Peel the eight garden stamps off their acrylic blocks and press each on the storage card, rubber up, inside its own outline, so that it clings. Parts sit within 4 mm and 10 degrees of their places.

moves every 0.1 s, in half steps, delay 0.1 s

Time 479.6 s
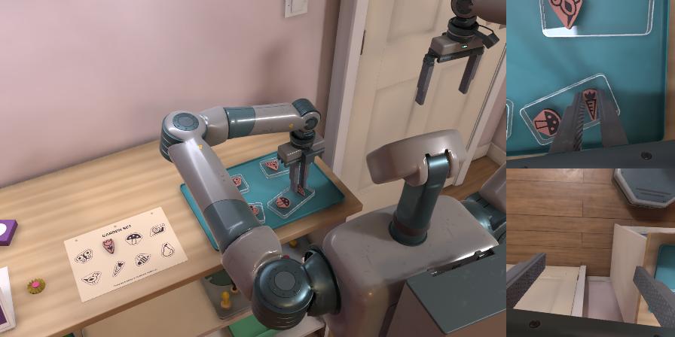C543 R625694526500600500407500463128e686626467 L532765510500600500587500550019e459683469

L500492497518500509500
L499486496525500515500
L501482494528500516500
L500474497524500514500
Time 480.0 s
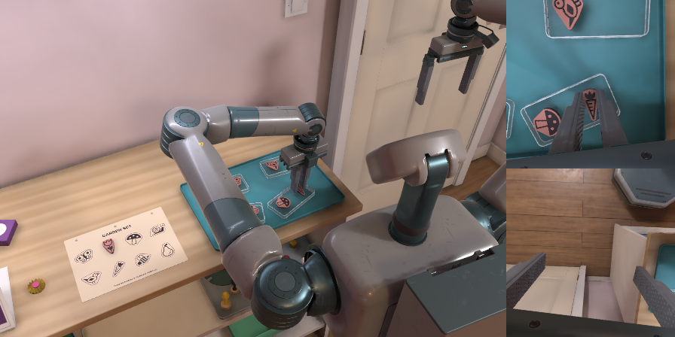C543 R625694526500600500407500463128e686626467 L532763510493599513587500550019e461678469

L497468497519500511500e512460496
L488458492511504507500
L473454483504508502500
L446456469500512500500
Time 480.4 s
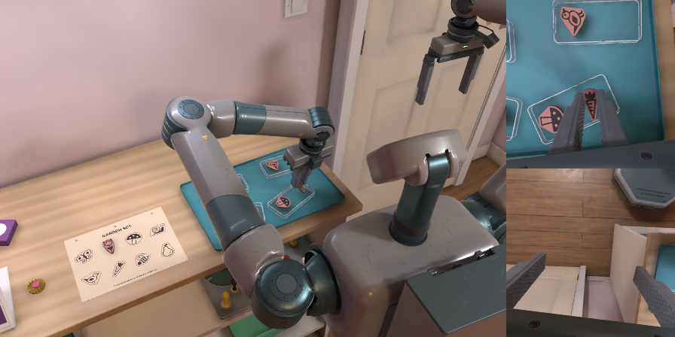C543 R625694526500600500407500463128e686626467 L531757509488597521588500548019e461671467

L419464455497514500500
L399474442496516498500
L390482437493518498500e391500410
L386488435492520496500e395506402
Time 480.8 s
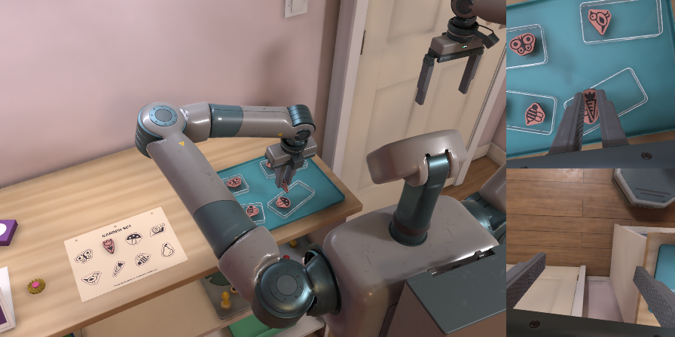C543 R625694526500600500407500463128e686626467 L515752500492597521592500540019e444670454

L387490434490520498500
L387494434489520496500
L386496433487518497500
L385498434487518497500e421522386
